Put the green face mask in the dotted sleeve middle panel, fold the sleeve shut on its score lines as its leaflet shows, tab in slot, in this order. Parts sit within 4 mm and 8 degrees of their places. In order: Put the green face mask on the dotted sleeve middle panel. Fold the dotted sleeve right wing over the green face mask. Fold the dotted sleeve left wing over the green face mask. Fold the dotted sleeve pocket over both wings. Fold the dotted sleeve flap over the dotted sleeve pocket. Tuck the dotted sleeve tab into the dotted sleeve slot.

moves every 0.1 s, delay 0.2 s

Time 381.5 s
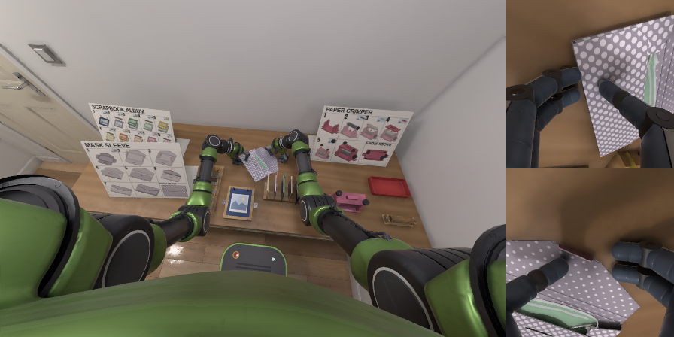C560 R529707388493600504586508450038t500472630i512527630m488527630e551642291 L482702379531595508592468524017t500518646i512484647m488484647e444651284 E506560

R496501496
R496501496m500499500
Lt500494498
R497501497
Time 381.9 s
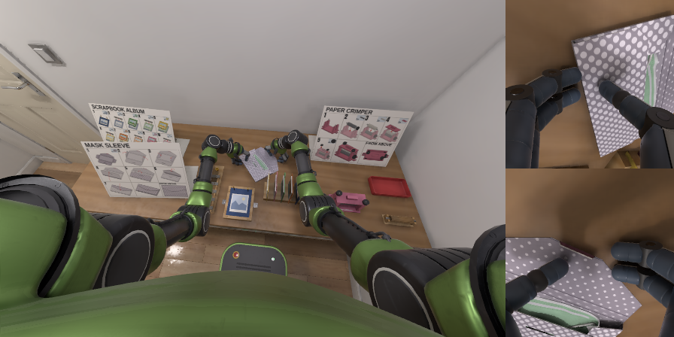C560 R528707387493600504586508450038t500472630i512527630m488527630e550642290 L482702379531595508592468524017t500518646i512484647m488484647e444651284 E506560

R497500498m500499501
R498498498
R498496498 Li500508498
R498495498m500498500
R498494498m500497499
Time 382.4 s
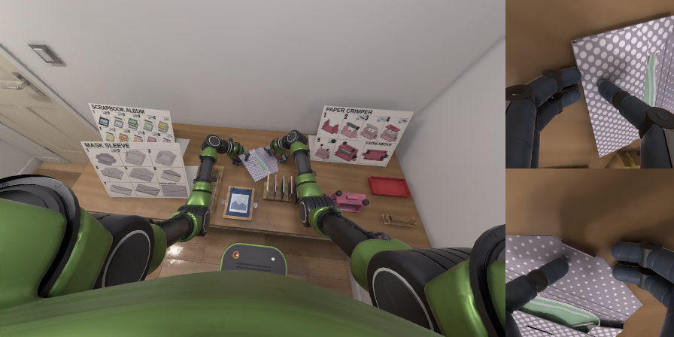C560 R528707387493600504587508451038t500472630i512527630m488528631e550643290 L482702379531595508592468524017t500517645i512483647m488484647e444651284 E506560

R498494498 Li500508497
Rm500496499
R499497499m500496498 Lt500494499
Rm500495498
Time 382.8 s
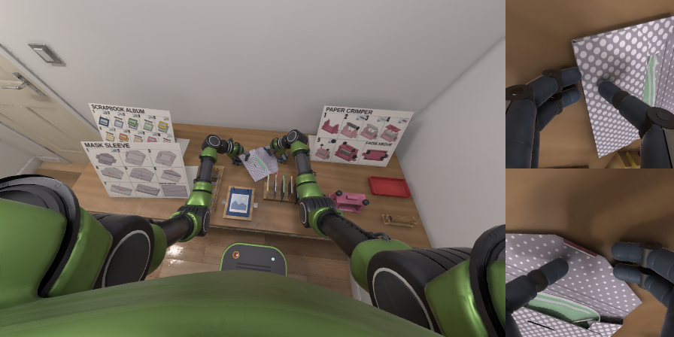C560 R528706386493600504587508451039t500472630i512527630m488529632e550643289 L482702379531595508592468524016t500517645i512483647m488484647e444651284 E506560

hold
Rm500495498 Li500509497
hold
Rm500495498
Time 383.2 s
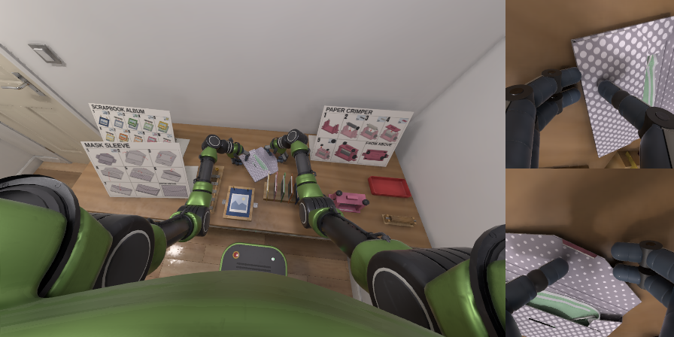C560 R528705386493600504587508451038t500472630i512527630m488528631e550643289 L482702379531595508592468524016t500517645i512483647m488484647e444651284 E506560

R501501501m500494498
R502502501 Lt500495499
R503504502m500494498
R503505502
R502506501m500497499
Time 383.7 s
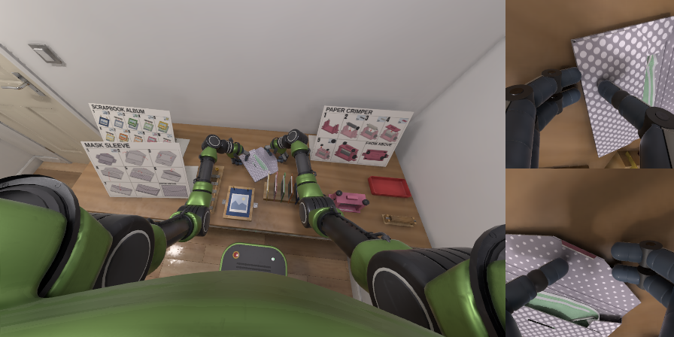C560 R528705386493600504587508451038t500472630i512527630m488527631e550643289 L482702379531595508592468524016t500517646i512483647m488484647e444651284 E506560

R502505500m500502501
R501503500m500504501 Li500510497
hold
Rm500504501
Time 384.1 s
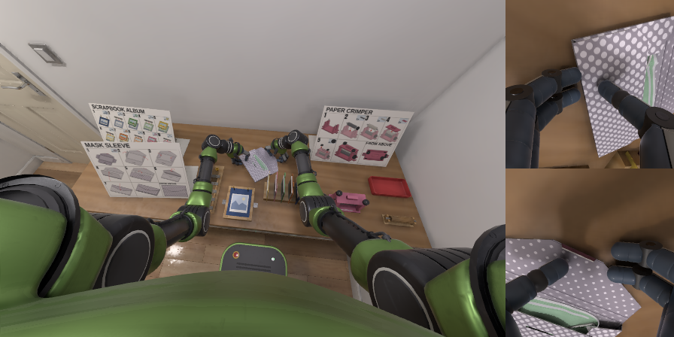C560 R529707387493600504586508450036t500472630i512527630m488523629e550642290 L482702379531595508592468524016t500517646i512483647m488484647e444651284 E506560

hold
Rm500503502
hold
R500501496502501499500 Lt500494498
R501501494505503497500i500501501
R500501493
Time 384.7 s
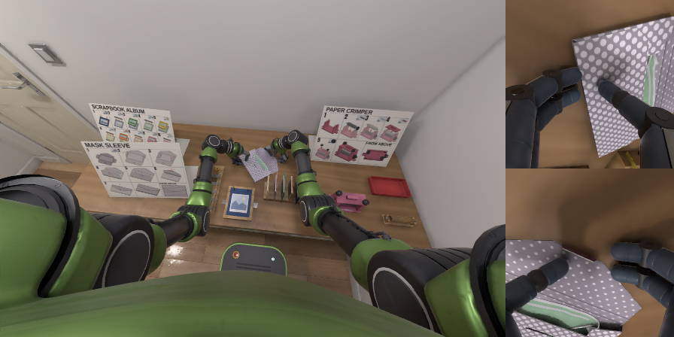C560 R529707387493600504586508450037t500472630i512527630m488526630e550642290 L482702379531595508592468524016t500517646i512484647m488484647e444651284 E506560

R498501494
hold
R498502497m500503502
hold
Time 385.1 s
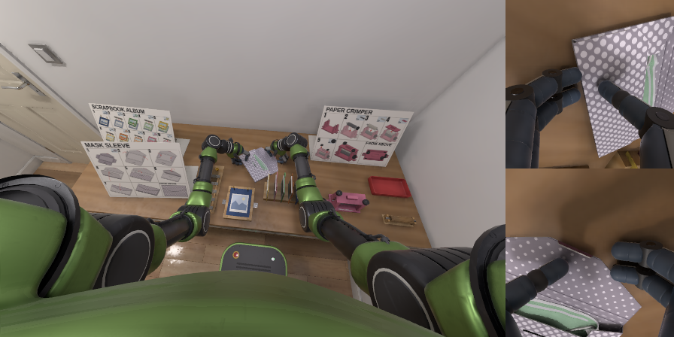C560 R529707386496600509585508448037t500472630i512527631m488526630e550645286 L482702379531595508592468524016t500517645i512484647m488484647e444651284 E506560

hold
R498502497i500499500
R498501497
R498500497
R498499497
R498498497
R499496497
R499495498
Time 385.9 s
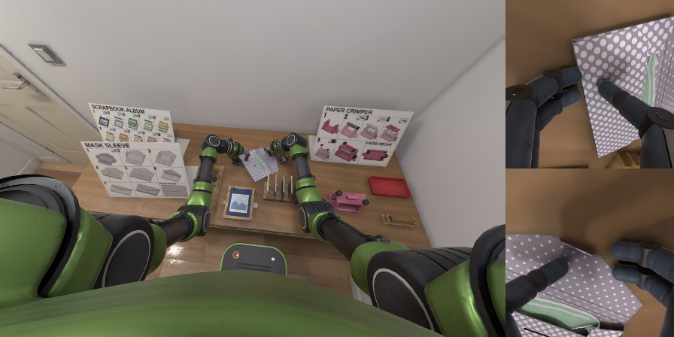C560 R528707386496600509585508448038t500472630i512527631m488528631e550645286 L482702379531595508592468524016t500517645i512484647m488484647e444651284 E506560

R499494499
R499493499m500499499
R499493499m500498499
R499493499
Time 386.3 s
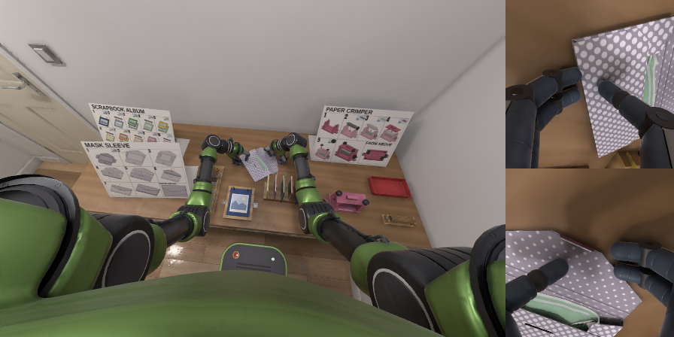C560 R528706385496600509585508448039t500472630i512527631m488529632e550645285 L482702379531595508592468524016t500517645i512484647m488484647e444651284 E506560

R499493499m500497499
R499495499m500496498
hold
Rm500495498
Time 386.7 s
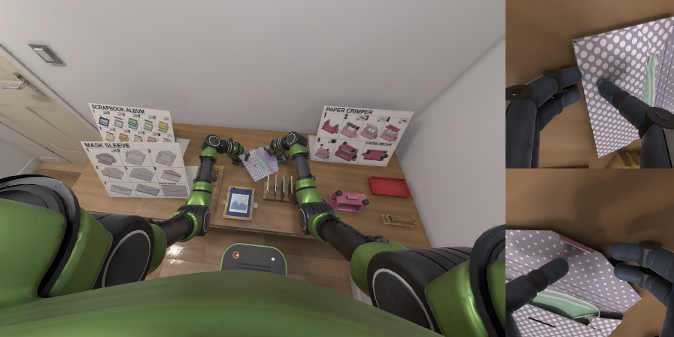C560 R527704385496600509585508448039t500472630i512527631m488530632e549646285 L482702379531595508592468524016t500517645i512484647m488484647e444651284 E506560

Rm500495498
hold
Rm500495498 Li500510496
R501500501m500494498
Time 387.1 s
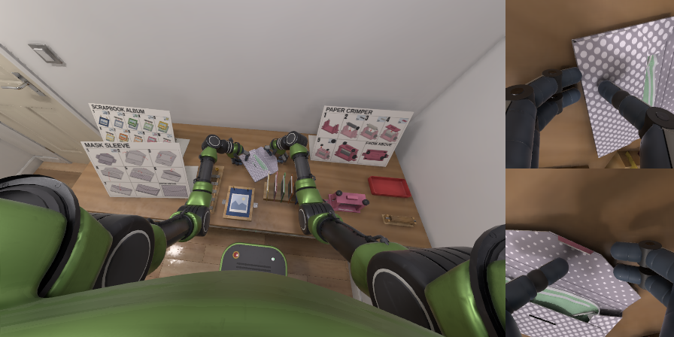C560 R527703385496600509585508449038t500472630i512527631m488529631e549646285 L482702379531595508592468524016t500517645i512484647m488484647e444651284 E506560

R504500502
R506502504m500494498
R507505503m500499500 Lt500494499
R505509502m500502501 Li500510497
R503511501m500503501
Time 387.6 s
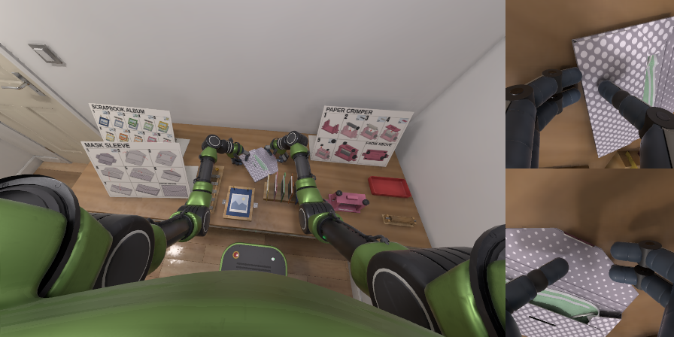C560 R528703385496600509585508448036t500472630i512527631m488524629e550645285 L482702379531595508592468524016t500517645i512484646m488484647e444651284 E506560

R502510500
hold
hold
hold
